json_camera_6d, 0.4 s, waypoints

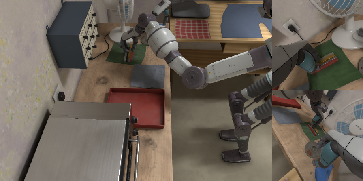R 161 -453 1654, 4 67 74, -92 31 -23, 47, tips 21 24 153, 30 92 155, 6 92 155. L -38 -272 1578, 5 68 73, 99 6 -12, 9, tips 22 -44 153, 30 -73 154, 6 -73 154. Base. Camera 1855, -4 -67 -74
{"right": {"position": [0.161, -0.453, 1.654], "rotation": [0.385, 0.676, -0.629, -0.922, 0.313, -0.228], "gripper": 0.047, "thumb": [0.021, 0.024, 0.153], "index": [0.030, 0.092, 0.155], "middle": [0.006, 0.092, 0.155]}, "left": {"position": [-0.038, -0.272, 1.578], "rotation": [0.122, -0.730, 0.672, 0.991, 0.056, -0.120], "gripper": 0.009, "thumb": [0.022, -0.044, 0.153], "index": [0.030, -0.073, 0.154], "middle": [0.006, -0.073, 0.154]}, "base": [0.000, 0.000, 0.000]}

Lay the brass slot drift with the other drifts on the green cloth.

{"right": {"position": [0.161, -0.453, 1.654], "rotation": [0.384, 0.673, -0.632, -0.922, 0.314, -0.226], "gripper": 0.047, "thumb": [0.021, 0.024, 0.153], "index": [0.030, 0.092, 0.155], "middle": [0.006, 0.092, 0.155]}, "left": {"position": [-0.040, -0.265, 1.586], "rotation": [0.122, -0.730, 0.672, 0.991, 0.056, -0.120], "gripper": 0.000, "thumb": [0.025, -0.062, 0.147], "index": [0.029, -0.063, 0.151], "middle": [0.006, -0.068, 0.152]}, "base": [0.000, 0.000, 0.000]}
